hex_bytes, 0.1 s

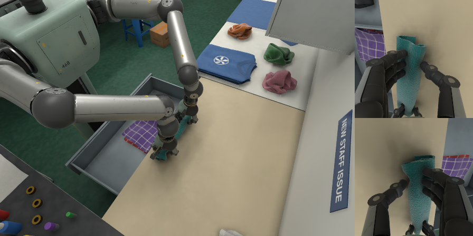R -88 767 380, -13 99 10, -86 -17 48, 28, tips 0 -22 145, 23 25 147, 0 23 146, -23 24 147. L 4 768 543, -15 99 6, 86 16 -49, 27, tips 0 22 145, 23 -21 147, 0 -23 146, -23 -24 147. Base. Camera 1592, -4 81 59, 100 4 0

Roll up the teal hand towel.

8057EF7FF83E8027FEC058007EB8008008008008008008008008008008008137FB7C6800800C1180080C8038007F17FA8007F0802800800800800800800
